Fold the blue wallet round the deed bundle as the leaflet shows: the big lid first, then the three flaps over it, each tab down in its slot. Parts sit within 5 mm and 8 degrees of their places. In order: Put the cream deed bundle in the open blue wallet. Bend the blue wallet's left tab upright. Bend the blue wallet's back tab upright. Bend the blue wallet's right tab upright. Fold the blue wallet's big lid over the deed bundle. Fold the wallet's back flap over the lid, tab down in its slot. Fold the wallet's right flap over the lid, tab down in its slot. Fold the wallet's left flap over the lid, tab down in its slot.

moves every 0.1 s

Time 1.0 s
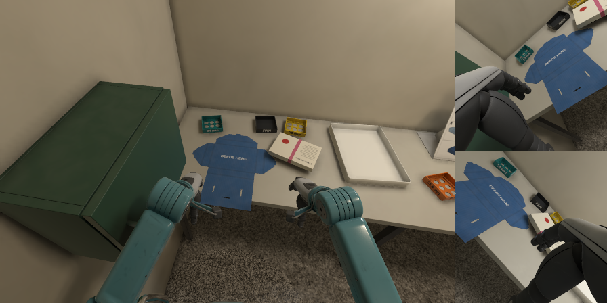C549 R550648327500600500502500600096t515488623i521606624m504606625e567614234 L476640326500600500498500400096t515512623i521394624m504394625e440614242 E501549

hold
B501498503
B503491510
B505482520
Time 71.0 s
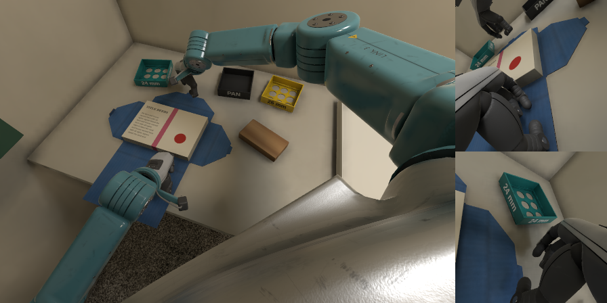C560 R467631385501600498445502583023t517521606i517573607m507544574e540557333 L460637308500600505500505400011t517472606i517434608m506457574e421604221 E471560

R501502502501483501500
R500503501501482501500
R500503502501482501500
R500503502501483502500
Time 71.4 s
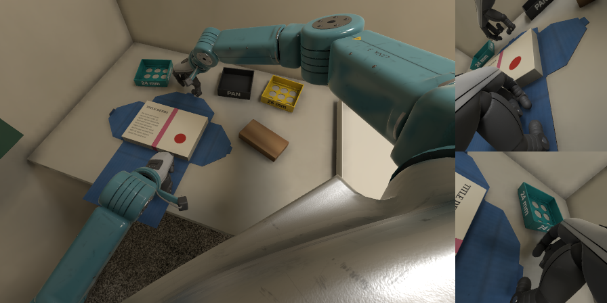C560 R467632385500600500425500566023t517521606i517573607m507544574e542559333 L460637308500600505500505400011t517472606i518434608m506457574e421604221 E471560

R500503502501483502500
R501505502501483501500
R500506502501482501500
R500507501501482501500
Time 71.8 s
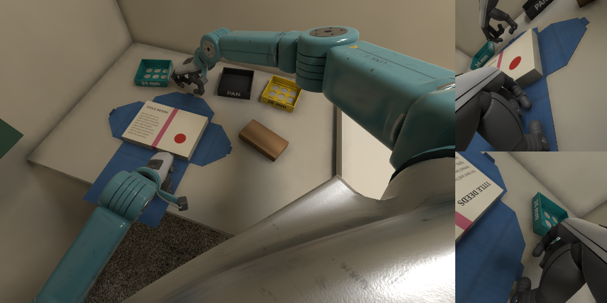C560 R467633386498600501411498545023t517521606i517573607m507544574e540562331 L460637308500600505500505400011t517472606i518434608m506457574e421604221 E471560

R500508500501487501500
R500511500 Li500500499
R500510500
R500508500
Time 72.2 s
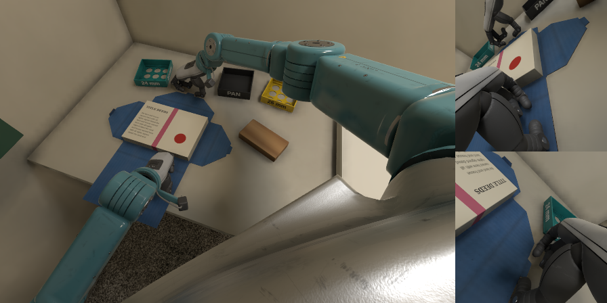C560 R467637386496600501406496534023t517521606i517573607m507544574e536566329 L460637308500600505500505400011t517471606i518435607m506457574e421604221 E471560

Lt502500501i500500501
R500503501 Li500500501
hold
Lt502500502
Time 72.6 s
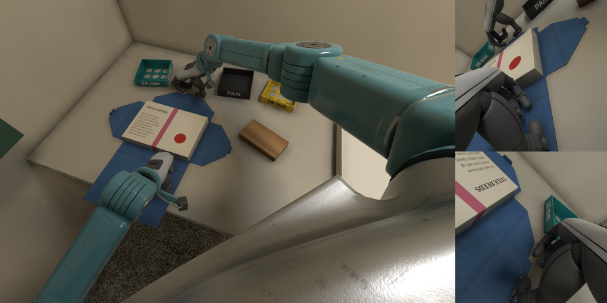C560 R467637386497600501406496535023t517520606i517573607m507544574e535566329 L460637308500600505500505400011t518471606i518435608m506457574e421604221 E471560

Rt499499501
hold
R500503501t499501501i500499500
Rt500505500i500495500
R500503501500500501500 Lt501501502
Ri500495500
